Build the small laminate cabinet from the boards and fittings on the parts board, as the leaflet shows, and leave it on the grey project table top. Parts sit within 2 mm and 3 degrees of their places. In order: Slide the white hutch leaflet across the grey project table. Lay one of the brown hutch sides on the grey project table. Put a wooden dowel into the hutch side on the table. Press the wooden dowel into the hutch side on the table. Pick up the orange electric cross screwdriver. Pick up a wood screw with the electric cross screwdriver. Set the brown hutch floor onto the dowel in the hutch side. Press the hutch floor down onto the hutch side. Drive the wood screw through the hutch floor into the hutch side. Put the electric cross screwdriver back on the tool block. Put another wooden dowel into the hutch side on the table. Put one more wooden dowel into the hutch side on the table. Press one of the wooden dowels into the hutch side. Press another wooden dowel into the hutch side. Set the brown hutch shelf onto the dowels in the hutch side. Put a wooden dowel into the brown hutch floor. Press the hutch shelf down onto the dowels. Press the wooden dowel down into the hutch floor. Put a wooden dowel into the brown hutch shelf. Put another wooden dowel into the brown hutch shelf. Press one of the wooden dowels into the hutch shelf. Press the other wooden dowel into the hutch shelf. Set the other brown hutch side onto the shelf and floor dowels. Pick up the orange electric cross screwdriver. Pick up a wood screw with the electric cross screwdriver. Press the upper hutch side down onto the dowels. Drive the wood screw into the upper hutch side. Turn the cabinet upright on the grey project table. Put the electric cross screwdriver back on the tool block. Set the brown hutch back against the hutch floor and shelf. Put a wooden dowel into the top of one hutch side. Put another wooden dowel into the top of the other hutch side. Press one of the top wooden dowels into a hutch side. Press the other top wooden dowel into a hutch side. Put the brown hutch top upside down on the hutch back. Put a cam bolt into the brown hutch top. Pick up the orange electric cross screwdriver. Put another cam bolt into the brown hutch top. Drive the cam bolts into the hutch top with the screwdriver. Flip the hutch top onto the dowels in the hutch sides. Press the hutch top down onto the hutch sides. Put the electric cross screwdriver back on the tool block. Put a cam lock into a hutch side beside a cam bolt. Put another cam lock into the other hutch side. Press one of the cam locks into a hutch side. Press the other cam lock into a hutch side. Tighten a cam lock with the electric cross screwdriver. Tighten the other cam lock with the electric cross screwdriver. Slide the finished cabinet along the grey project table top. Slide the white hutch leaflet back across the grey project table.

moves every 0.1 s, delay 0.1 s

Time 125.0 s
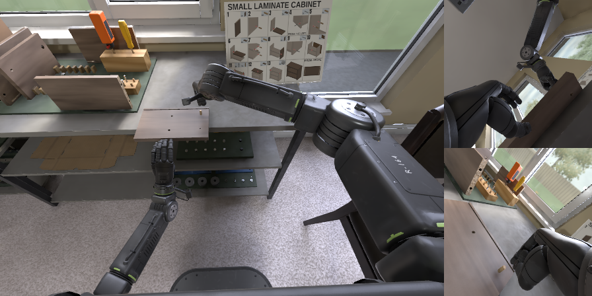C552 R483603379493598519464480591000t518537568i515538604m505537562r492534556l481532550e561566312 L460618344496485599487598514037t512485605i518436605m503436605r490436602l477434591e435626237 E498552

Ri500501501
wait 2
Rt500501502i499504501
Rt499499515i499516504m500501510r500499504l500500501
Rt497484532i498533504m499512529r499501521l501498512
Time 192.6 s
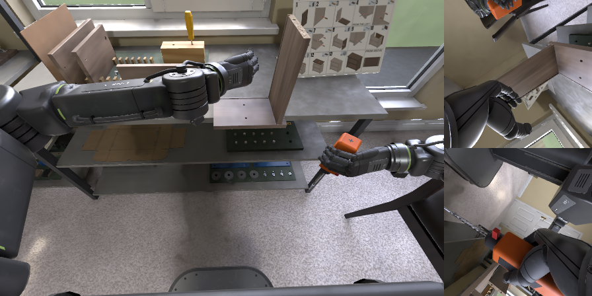C552 R569597321442533574424509436025t513511605i517555606m504543600r489541596l477548590e630554237 L510560359497521598400500497040t513486604i518434606m503434605r490434602l477432592e415552303 E498552

R500520499e500521501 L499520499e500521500
R500519499e500520501 L499520499e500521500
R499519499e500519501 L499520499e500521501
R499518499e500520501 L499519499e500520500
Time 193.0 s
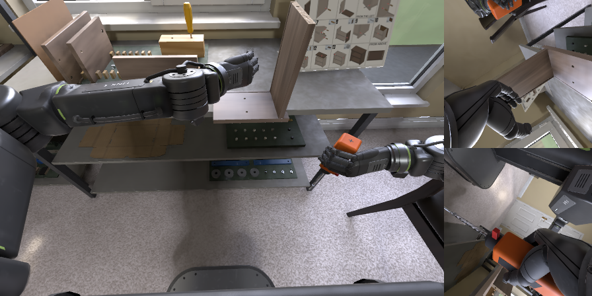C552 R569597321442533574424509436025t513511605i517555606m504543600r489541596l477548590e630555237 L510560359497521598400500497040t513486604i518434606m503434605r490434602l477432592e415552303 E498552

R499519499e500520501 L499519499e500520500
R499518499e500520500 L499518499e500520501
R499518499e500520500 L499519499e500520500
R499518499e500520501 L499519499e500520500
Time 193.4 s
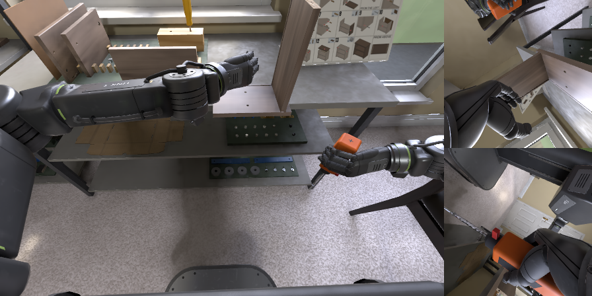C552 R569597321442533574424509436025t513511605i517555606m504543600r489541596l477548590e630555237 L510560359497521598400500497040t513486604i518434606m503434605r490434602l477432592e415552303 E498552

R499518499e500519501 L499519498e500521501
R499519499e500520501 L499520498e500521500
R499520499e500521501 L499520499e500521500
R500520499e500521501 L499520499e500521500
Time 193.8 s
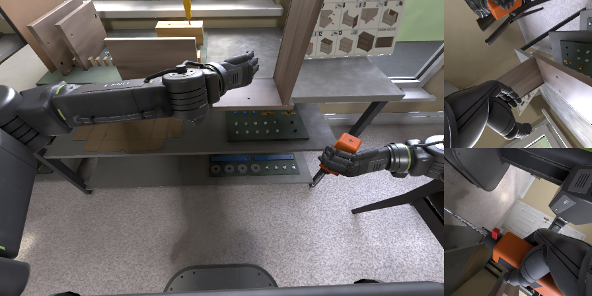C552 R569597321442533574424509436025t513511605i517555606m504543600r489541596l477548590e630555237 L510560359497521598400500497040t513486604i518434606m503434605r490434602l477432592e415552303 E498552

R500519499e500520501 L499520499e500521500
R500518499e500519501 L499519499e500520500
R499517499e500519500 L499518499e500519500
R499516499e500519500 L499516499e500518501
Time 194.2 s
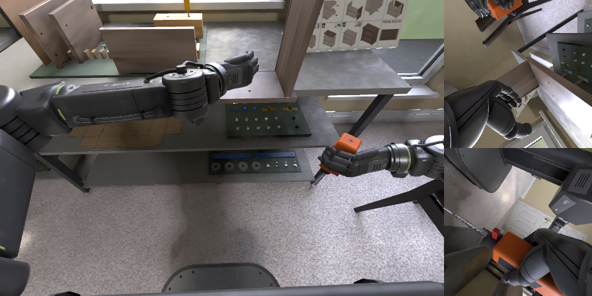C552 R569597321442533574424509436025t513511605i517555606m504543600r489541596l477548590e630555237 L510560359497521598400500497040t513486604i518434606m503434605r490434602l477432592e415552303 E498552

R499512499e500520499 L499513499e501515500
R499507499e500514499 Le500511501
hold
hold
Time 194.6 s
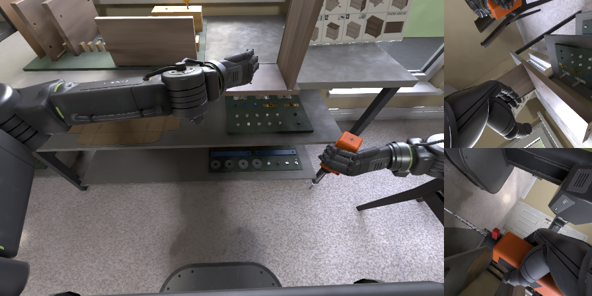C552 R569596321442533574424509436025t513511605i517555606m504543600r489541596l477548590e630555236 L510559359497521598400500497040t513486604i518434606m503434605r490434602l477432592e415551303 E498552

hold
R498498501501501500500
R489488514505504502500
R478477528510509504500
R469469539513513505500 L499500499
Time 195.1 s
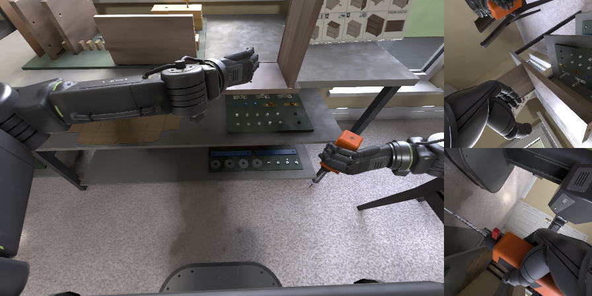C552 R568594322443531576423510437025t513511605i517555606m504543600r489541596l477548590e630555237 L510558359497521598400500497040t513486604i518434606m503434605r490434602l477432592e415551303 E498552

R465466543514516506500
R463466543513518505500
R462467542511520504500
R460473538507522502500
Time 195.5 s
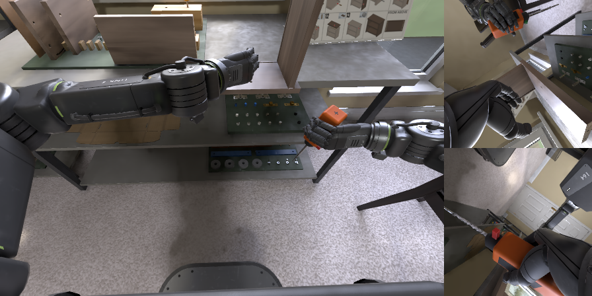C552 R558584337454516587413513452025t513511605i517555606m504543600r489541596l477548590e630552246 L510558359497521598400500497040t513486604i518434606m503434605r490434602l477432592e415551303 E498552

R459480532503522499500
R460491522498521495500
R462498513495519491500
R468504504493516489500
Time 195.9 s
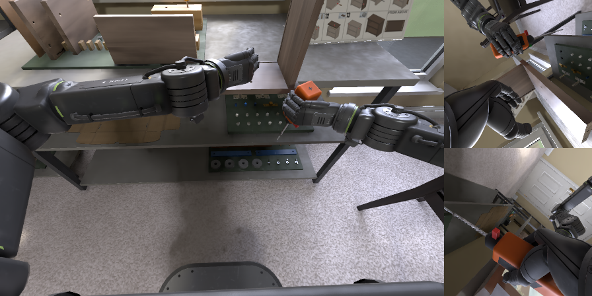C552 R545577349477512597404514475025t513511605i517555606m504543600r489541596l477548590e627550260 L510558359497521598400500497040t513486604i518434606m503434605r490434602l477432592e415551303 E498552

R474508497493512489500
R482509494493508491500
R488507494495505493500
R492504496
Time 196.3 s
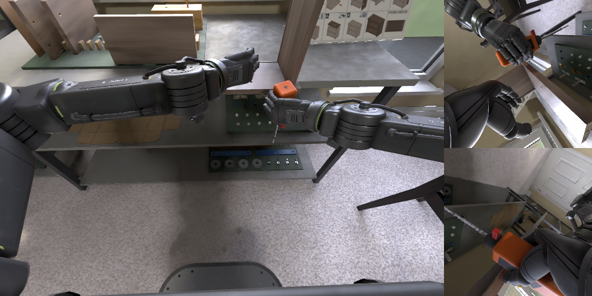C552 R537579350494521598404524489025t513511605i517555606m504543600r489541596l477548590e623546271 L510558359497521598400500497040t513486604i518434606m503434605r490434602l477432592e415551303 E498552

R495501497498501497500
R497500498
hold
hold
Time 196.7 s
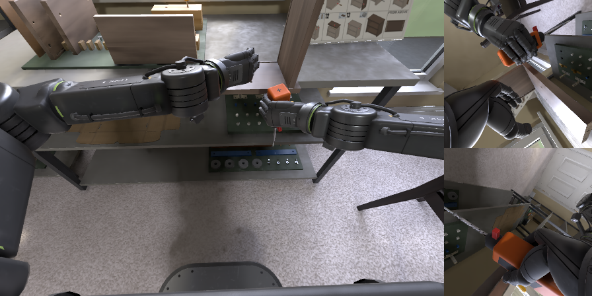C552 R535581349497524597404528490025t513511605i517555606m504543600r489541596l477548590e621544274 L510558359497521598400500497040t513486604i518434606m503434605r490434602l477432592e415551303 E498552

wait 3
Re500511500
Re501521499
Re503528497 Le500501501
Re502530496 Le500501501
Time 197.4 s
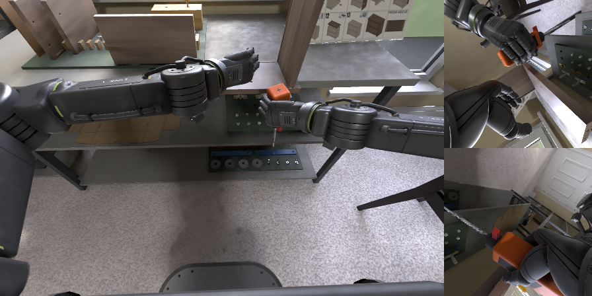C552 R535581349497524597405528490025t513511605i517555606m504543600r489541596l477548590e621546274 L510558359497521598400500497040t513486604i518434606m503434605r490434602l477432592e415551303 E498552

Re501532496
Re500532496
Re499531496
Re498532496
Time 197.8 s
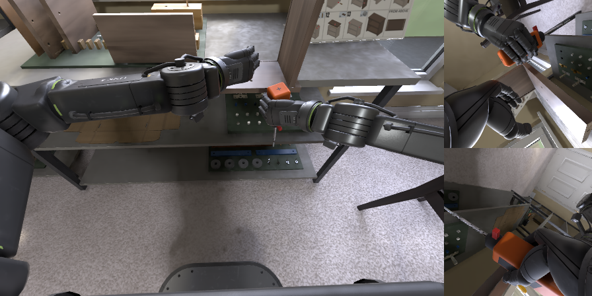C552 R535580349497525597405528490025t513511605i517555606m504543600r489541596l477548590e622556273 L510557359497521598400500497040t513486604i518434606m503434605r490434602l477432592e415551303 E498552

Re496534496
Re493538496
Re490541496
Re487545496
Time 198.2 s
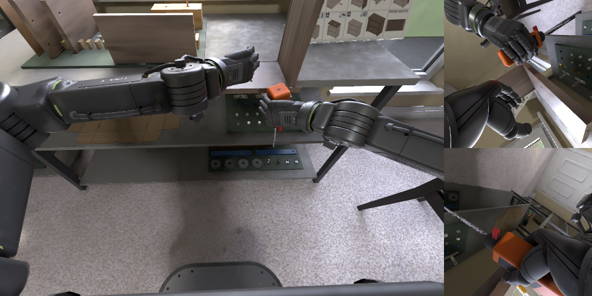C552 R535580349497525597405528489025t513511605i517555606m504543600r489541596l477548590e621567271 L510558359497521598400500497040t513486604i518434606m503434605r490434602l477432592e415551303 E498552

Re482550496
Re475555495
Re467559495
Re458562495
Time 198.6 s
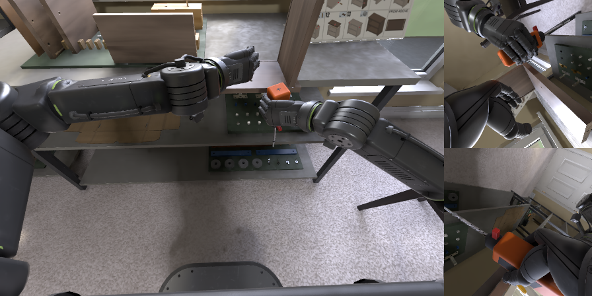C552 R535580349496525597405528489025t513511605i517555606m504543600r489541596l477548590e616583270 L510557359497521598400500497040t513486604i518434606m503434605r490434602l477432592e415551303 E498552

Re449563496
Re440560497
Re450544499
R499498500500501500500
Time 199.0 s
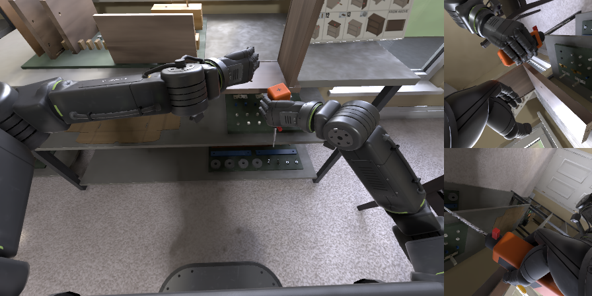C552 R535580349496525597405528489025t513511605i517555606m504543600r489541596l477548590e601603268 L510558359497521598400500497040t513486604i518434606m503434605r490434602l477432592e415551303 E498552

hold
hold
hold
hold
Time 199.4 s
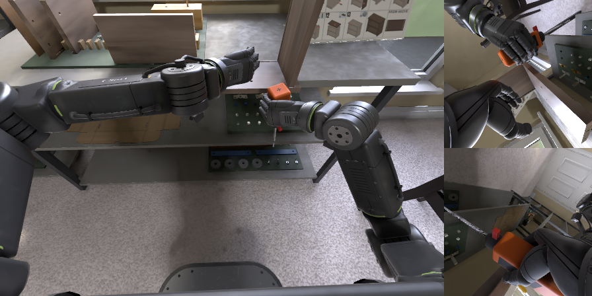C552 R535580349497525597404528490025t513511605i517555606m504543600r489541596l477548590e593609268 L510558359497521598400500497040t513486604i518434606m503434605r490434602l477432592e415551303 E498552

R500503497503500493500
R501509496506500486500
R502513495509501481500
R502515495509501480500
R502515495509500479500e505500492
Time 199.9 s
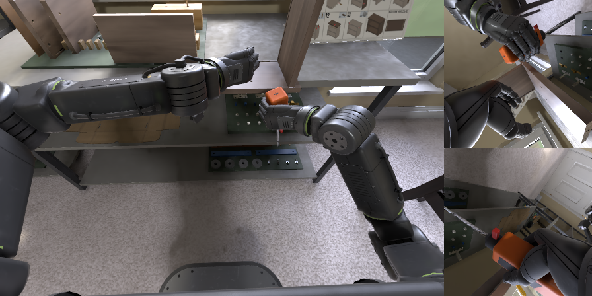C552 R536583349500520598408539492025t513511605i517555606m504543600r489541596l477548590e595608266 L510558359497521598400500497040t513486604i518434606m503434605r490434602l477432592e415551303 E498552

R503515495509500479500e505501492
R503515495509500479500
R503515495510500479500
R502515495509500479500
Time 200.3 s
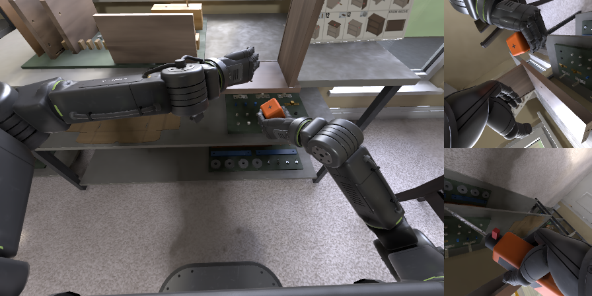C552 R537588347503508600420560498025t513511605i517555606m504543600r489541596l477548590e597609263 L510558359497521598400500497040t513486604i518434606m503434605r490434602l477432592e415551303 E498552

R502515495509500479500
R503515496509501479500
R503515496509501479500
R503515496510501479500
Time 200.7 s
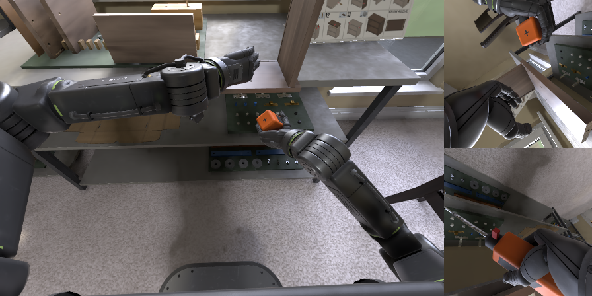C552 R538593346504496600437578505025t513511605i517555606m504543600r489541596l477548590e599608260 L510558359497521598400500497040t513486604i518434606m503434605r490434602l477432592e415551303 E498552

R503515495510500479500e500503489
R503515495509500479500
R503515495509500479500
R503515496509500479500
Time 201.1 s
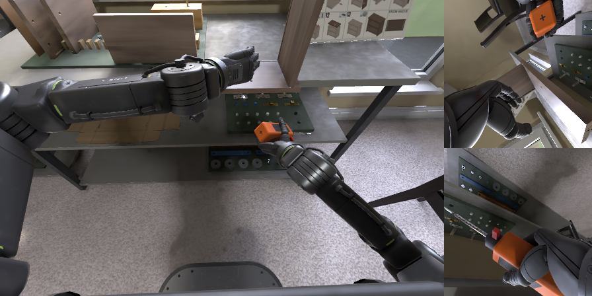C552 R539598345502484599458589515025t513511605i517555606m504543600r489541596l476548590e600609257 L510558359497521598400500497040t513486604i518434606m503434605r490434602l477432592e415551303 E498552

R503515496509501479500
R504515497509501479500
R504515497509501479500
R503515499510500479500
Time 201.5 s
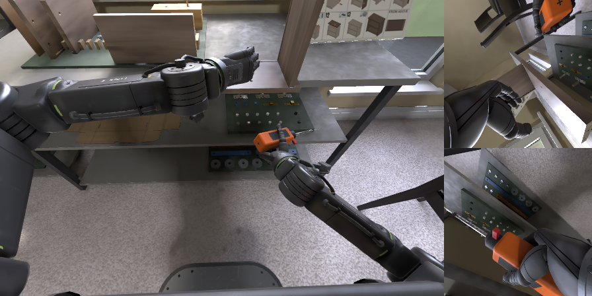C552 R540603344498474596480595525025t513511605i517555606m504543600r489541596l476548590e600610253 L510558359497521598400500497040t513486604i518434606m503434605r490434602l477432592e415551303 E498552

R503515502509500479500
R503515505509500479500
R503515508509500479500
R503515511509500479500
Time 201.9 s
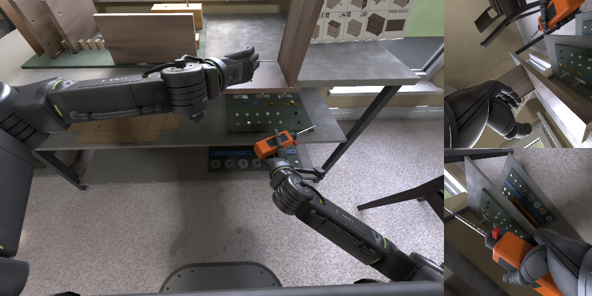C552 R541608344491465593503593536025t513511605i517555606m504543600r489541596l476548590e600610252 L510558359497521598400500497040t513486604i518434606m503434605r490434602l477432592e415551303 E498552

R503514514510500479500
R504514515509501479500
R504514517509501479500
R503515517509501479500
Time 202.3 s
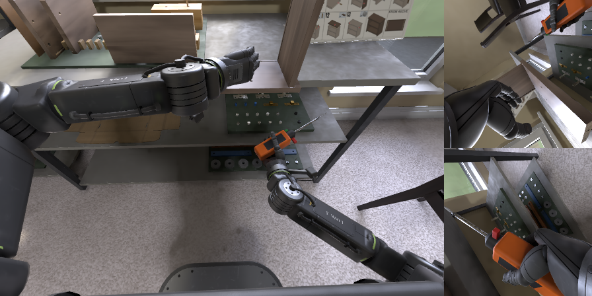C552 R542613349481458589525585546025t513511605i517555606m504543600r489541596l476548590e598611253 L510558359497521598400500497040t513486604i518434606m503434605r490434602l477432592e415551303 E498552

R503514518509500479500
R503514518509500479500
R504514518509500479500
R504514518509500479500
